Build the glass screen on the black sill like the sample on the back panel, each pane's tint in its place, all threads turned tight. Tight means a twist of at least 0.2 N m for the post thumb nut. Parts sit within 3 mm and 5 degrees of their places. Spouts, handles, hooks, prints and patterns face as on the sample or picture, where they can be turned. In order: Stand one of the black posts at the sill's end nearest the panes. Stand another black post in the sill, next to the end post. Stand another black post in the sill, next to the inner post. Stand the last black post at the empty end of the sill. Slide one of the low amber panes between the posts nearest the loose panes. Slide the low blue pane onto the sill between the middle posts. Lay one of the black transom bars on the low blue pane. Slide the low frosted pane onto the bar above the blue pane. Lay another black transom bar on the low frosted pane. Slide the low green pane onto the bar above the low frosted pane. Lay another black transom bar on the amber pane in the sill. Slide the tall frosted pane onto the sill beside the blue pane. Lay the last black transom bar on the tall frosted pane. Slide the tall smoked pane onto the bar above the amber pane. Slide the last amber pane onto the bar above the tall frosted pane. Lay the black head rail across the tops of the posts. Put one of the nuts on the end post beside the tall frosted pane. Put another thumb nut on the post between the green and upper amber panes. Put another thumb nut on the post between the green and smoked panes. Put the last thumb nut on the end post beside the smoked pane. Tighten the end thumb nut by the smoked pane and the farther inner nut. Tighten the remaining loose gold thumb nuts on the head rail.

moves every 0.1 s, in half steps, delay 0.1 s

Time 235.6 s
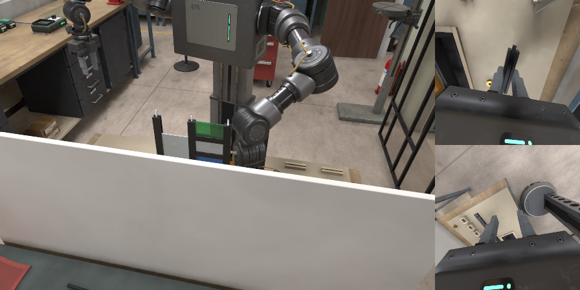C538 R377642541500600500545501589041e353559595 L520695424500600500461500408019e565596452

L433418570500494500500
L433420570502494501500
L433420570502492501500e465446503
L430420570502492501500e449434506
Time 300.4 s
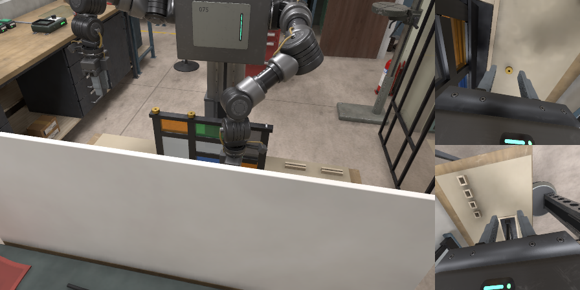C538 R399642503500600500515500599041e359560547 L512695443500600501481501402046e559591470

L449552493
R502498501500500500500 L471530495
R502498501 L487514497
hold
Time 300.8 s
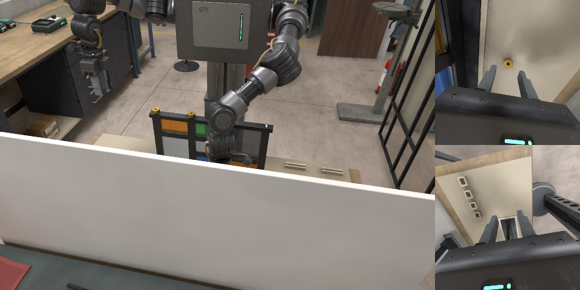C538 R398642503500600500515500599041e359560547 L503704442500600500480500402046e545602473

hold
hold
hold
L500514500
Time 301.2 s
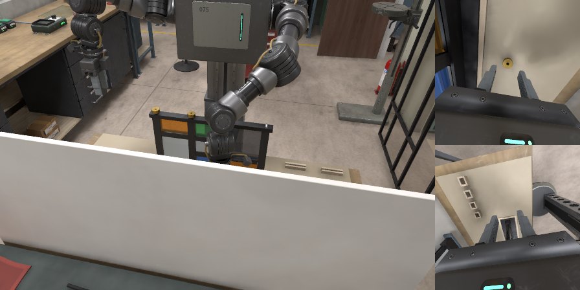C538 R399642503500600500515500599041e359560548 L503705442500600500480500402046e545602473

L500530500
L502548501
L503552500498502499500
L502546501
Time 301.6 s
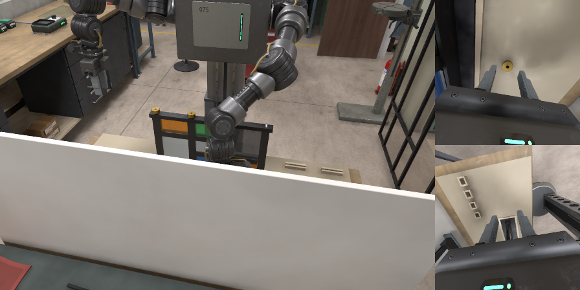C538 R399642503500600500515500599041e359560548 L503711442500600500480500402046e544606474

L500534500
L500518500
hold
hold
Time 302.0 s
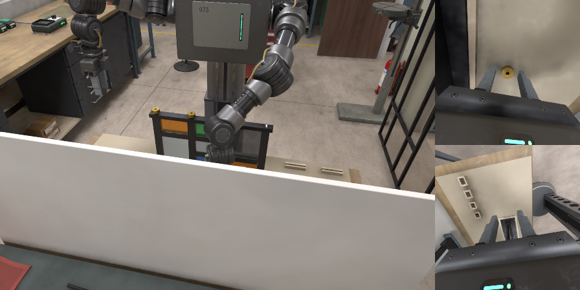C538 R399642503500600500515500599041e359560548 L503717442500600500480500402046e541612476

L500500500500500500460
L500500500500500500460
L500500500500500500460
L500498500500500500466
hold
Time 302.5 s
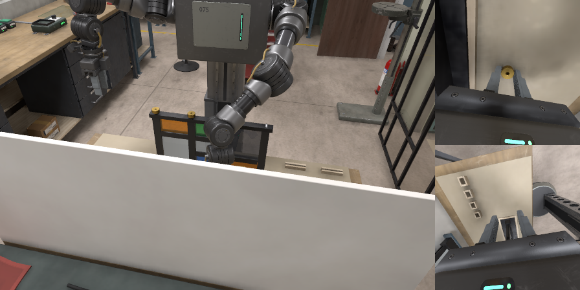C538 R399642503500600500515500599041e359560548 L503717442501600500480500402025e541612476

hold
L502496501
L502482501
L502462501
L501434508
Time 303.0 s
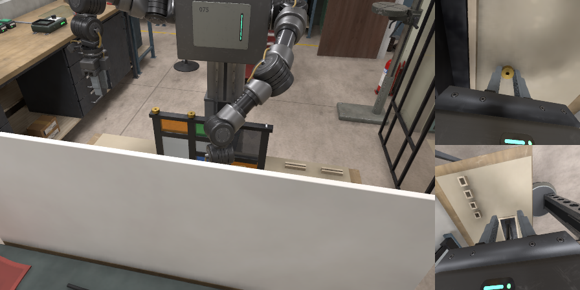C538 R399642503500600500515500599041e359560548 L503716442500600500480500402025e542611476

L503410515
L506392525
L507384531
L507382533
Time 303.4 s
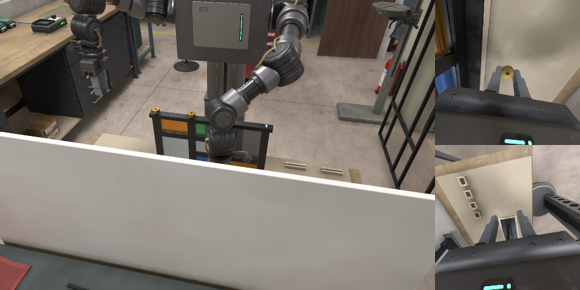C538 R398642503500600500515500599041e359560548 L503700444500600499480499402025e548599472

L507384533
L507384533
L507386536
L507386536e527412511
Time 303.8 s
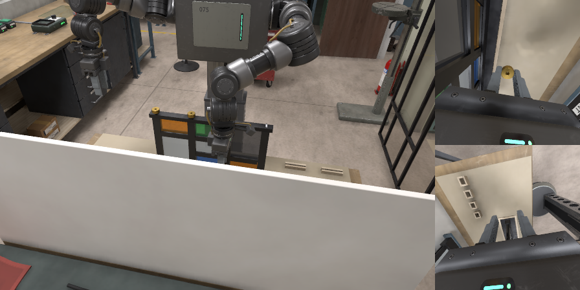C538 R399642503500600500515500599041e359560548 L504678450500600499480499402025e556583471

L506384538e518398519
L508384539e519398525
L508390545e520408526
L510416559e525420527
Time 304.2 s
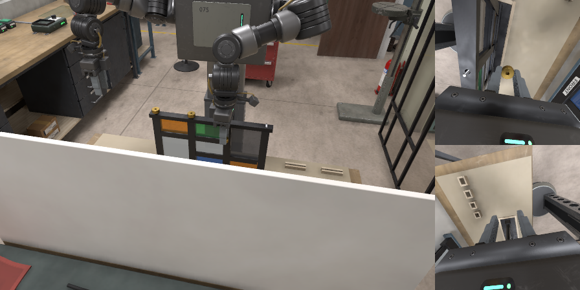C538 R399642503500600500515500599041e359560548 L506656457500600499480499402025e561566474

L513446571e523436523
L514474569e521462516
L511490554e515484507
L505498529
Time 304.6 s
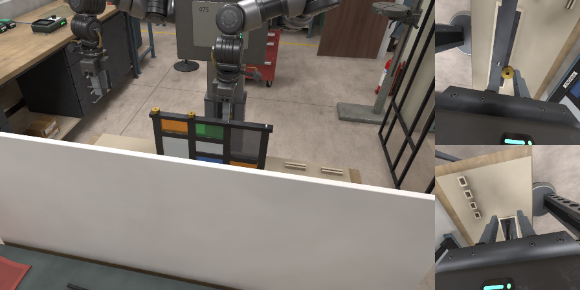C538 R399642504500600500515500599041e359560547 L508644469500600499480499402025e565553478

hold
hold
hold
hold
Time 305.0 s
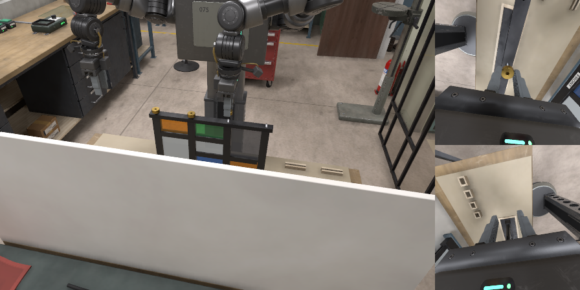C538 R399642503500600500515500599041e359560548 L509644473500600500480500402025e566553478

L500510503
L500522503
L502528501
L500524500
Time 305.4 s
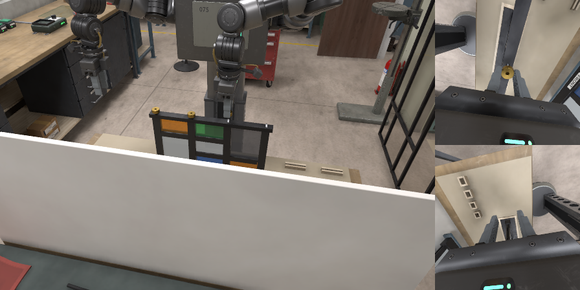C538 R399642504500600500515500599041e359560548 L509646473500600500480500402025e566554478

L500520500
L500518500
L500512500
L500506500
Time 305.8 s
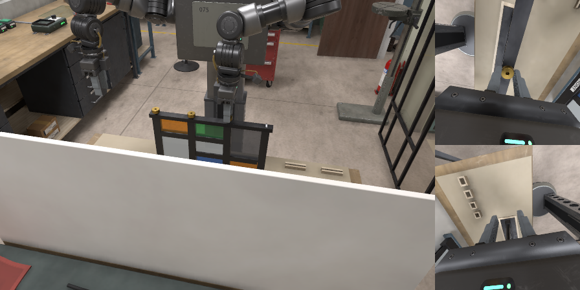C538 R399642503500600500515500599041e359560548 L509650473501600500480500402025e565557477

hold
hold
L500502500502498501513
hold
hold
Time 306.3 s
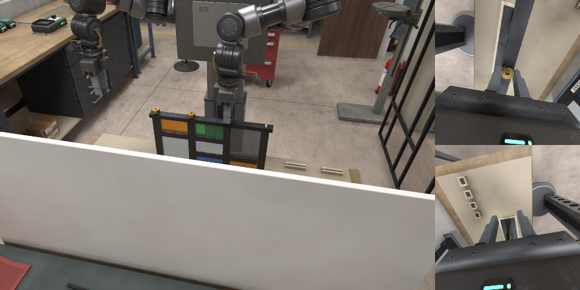C538 R399642503500600500515500599041e359560548 L509651473500600500480500402025e565558476

hold
hold
hold
L502488501
L502470501
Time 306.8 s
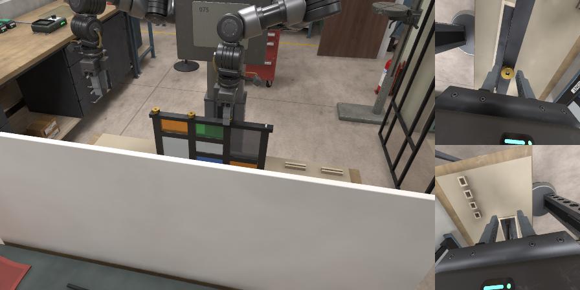C538 R399642503500600500515500599041e359560548 L509651473500600500481500402038e565558476

L520456500500510500500
L553452501500524500500
L588464500500540500508e586464519
L613484502500550500500e605476521
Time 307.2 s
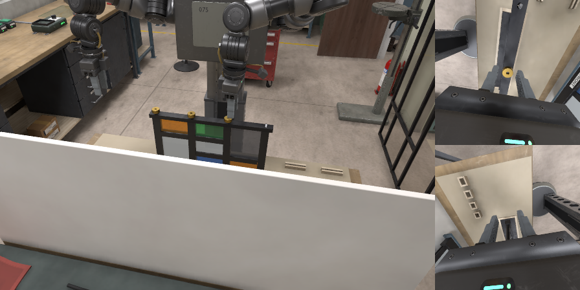C538 R398642503500600500515500599041e359560548 L514643473500600500471500404038e570553478

L627502503500554500500e615492521
L628510501500550500500e618504524
L628512501500540500500e619510529
L626512502500528500500e619514537
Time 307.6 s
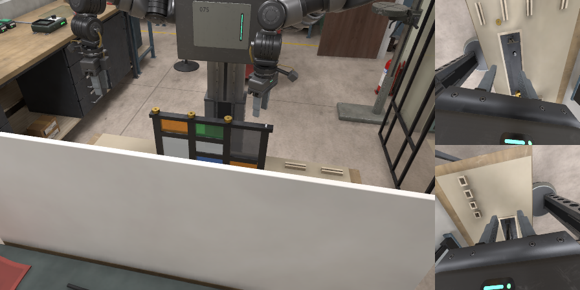C538 R399642503500600500515500599041e359560548 L538643473500600500442500419046e591551482

L614528503500516500500
L599556503
L577588502
L551610499
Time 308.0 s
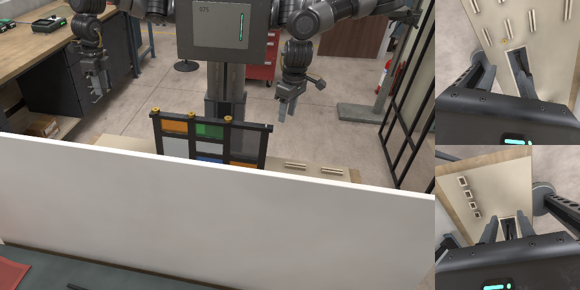C538 R399642504500600500515500599041e359560548 L558650474499600500434499425046e612556488

L527620498e506578477
L511624499
L504624501
L502624501e494608478
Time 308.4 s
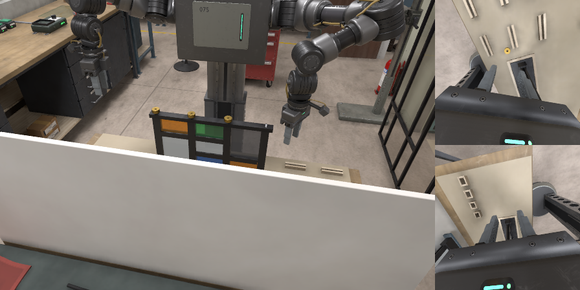C538 R399642503500600500515500599041e359560548 L564673473500600500434500425046e616571485

L502622501
L502618501
L500600500
L498574499
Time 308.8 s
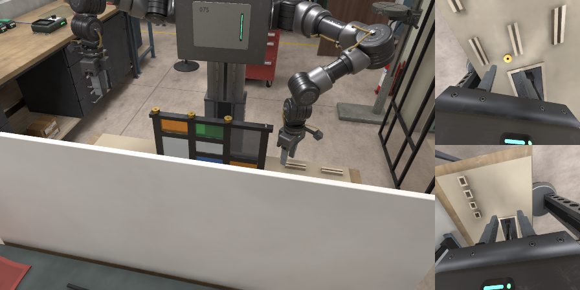C538 R399642503500600500515500599041e359560548 L564697474500600501434500425046e614590481

L497546500
L499520502498500499500
hold
hold
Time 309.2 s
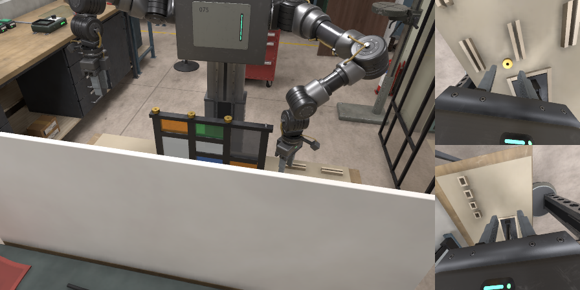C538 R399642503500600500515500599041e359560548 L564705473500600500434500425046e613599480

hold
L501514498
L501530498
L502546501
L502552501
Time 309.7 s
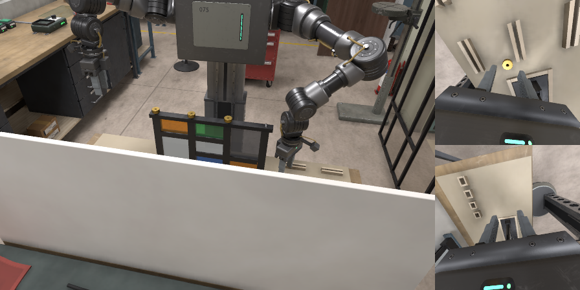C538 R399642503500600500515500599041e359560548 L564707473500600500434500425046e612600480

L502546501
L500534500
L498516499
hold
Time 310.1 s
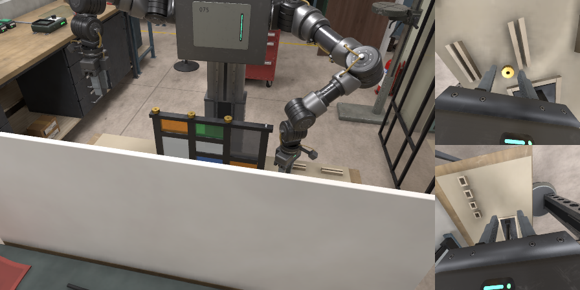C538 R399642503500600500515500599041e359560548 L564716473500600500434500425046e611607480

L500500500
L500500500500500500460
L500500500500500500460
L500500500500500500460
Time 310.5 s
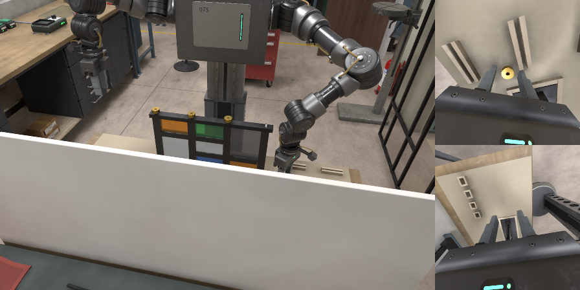C538 R399642503500600500515500599041e359560548 L564717474500600500434500425045e610607480

L500500500500500500462
hold
hold
L500496500
L500480500
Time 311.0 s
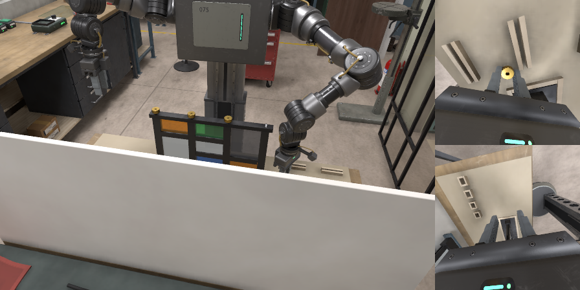C538 R399642503500600500515500599041e359560548 L564717473500600500434500425025e610607480

L500460500
L500428500
L502404501
L500384500
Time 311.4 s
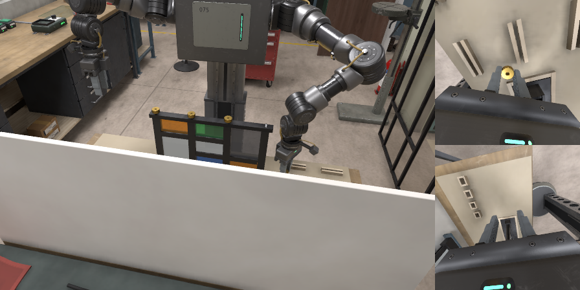C538 R399642503500600500515500599041e359560548 L564707473500600500434500425025e612603480

L499378502
L500376500e519412512
L500376500e512410514
L497376500e508414516
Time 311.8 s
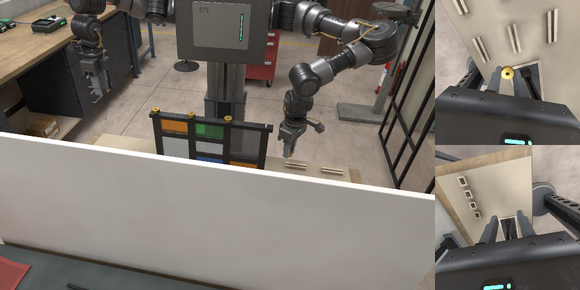C538 R399642503500600500515500599041e359560548 L564684473500600499434499425025e616588482

L491376498e506414518
L482378496e498418516
L471380492e481404515
L456388488e459400511
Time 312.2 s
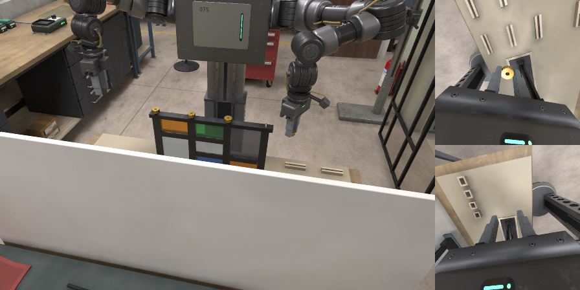C538 R399642503500600500515500599041e359560547 L562661473500600500434500425025e617571486

L438400482e442410503
L417434476e425444485
L407468473e413474472
L419494477e424492471
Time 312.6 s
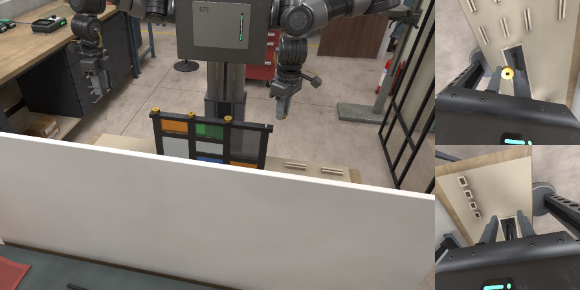C538 R399642504500600500515500599041e359560547 L550644470500600500434500425025e607555486

L442500483e446498481
L469500491
hold
L502498501
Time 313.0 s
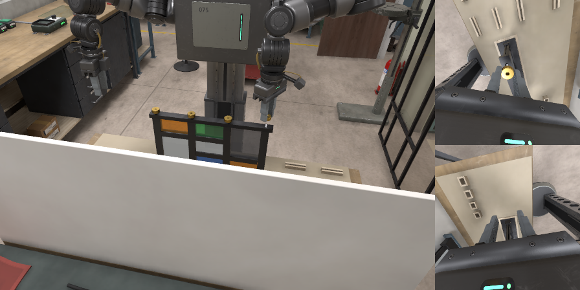C538 R398642503500600500515500599041e359560548 L539644466501600500434500425025e595554482

hold
hold
L500510500
L500520500
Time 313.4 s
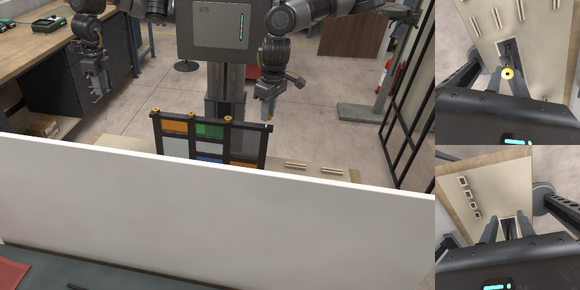C538 R399642503500600500515500599041e359560548 L540644467500600500434500425025e595554482

L502526501
L502524501
L500522500
L500520500
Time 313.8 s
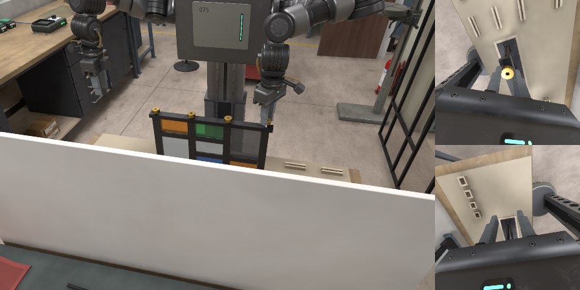C538 R399642503500600500515500599041e359560548 L540649467500600500434500425025e595557480

hold
hold
hold
L500502500500500500513
hold
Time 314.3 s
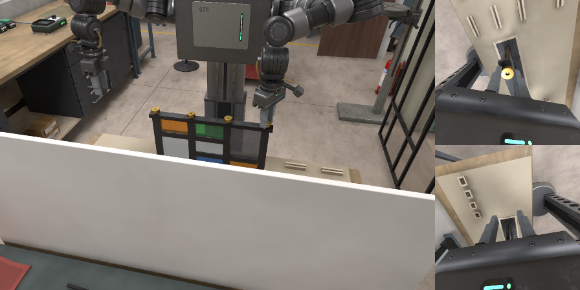C538 R399642503500600500515500599041e359560548 L540651467500600500434500425025e595559480

hold
hold
R503500500500498500497 L500496500
R510500497500482500500 L502482501
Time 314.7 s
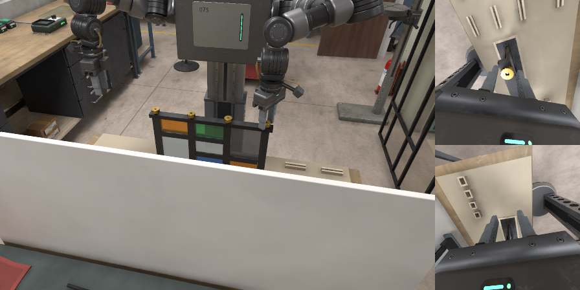C538 R399642503500600500515500599041e359560548 L540651467500600500434500425038e595559480

R523500493500462500500e514486483 L502464501500496500500
R540498488500434500500e525480468 L500452500500470500500
R556496483500412500500e533478455 L500450500499440502500
R568498482500394500500e539478447 L501464498500414500500e501464516
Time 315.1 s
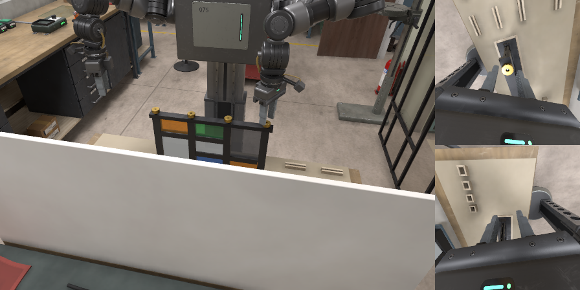C538 R402642502500600500493500600038e361558544 L539646467500600500438500421038e595556481

R572498480500388500500e543478445 L503480500502400501500e497470513
R570500479500384500500e546480444 L501494498500392500500e498486506
R570498479500386500500e547484446 L500498500500390500500
R570498479500386500500e551484448 L500500500500392500500
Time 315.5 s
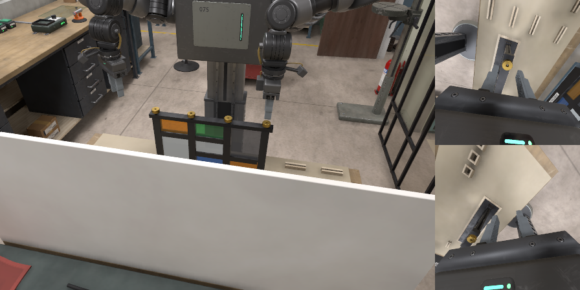C538 R415642498500600500429500570038e369554534 L540641466500600500496500400038e596551483

R573498478501384498500e552484449 L500500500500390500500
R570498479501384498500e555484452 L500506500500390500500
R572498480501384498500e554486453 L500512500500392500500e496498499
R569498480498386499500e557488456 L499528502500410500500e494504495
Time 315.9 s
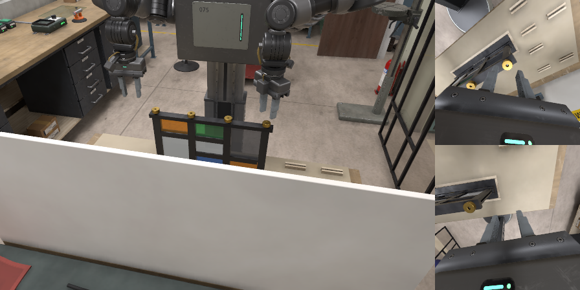C538 R429642494500600501400500502038e380550524 L540641466500600500563499422038e596553483

R570500479498386499500e559490457 L500542500500434500500e495516491
R570498479498384499500e562490460 L499550502500462500500e497530485
R570498479500384500500e564490461 L500546500e498530486
R570498479500384500500e564490466 L500528500e499518492
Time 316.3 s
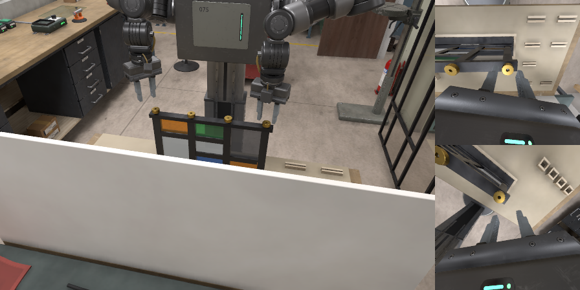C538 R442641490500600500426500432038e391548515 L540648467501600500591499460038e594555481

R570500479500384500500e566490468
R570498481500384500500e566490470
R570498481500384500500e567490473
R570498481500384500500e568490477
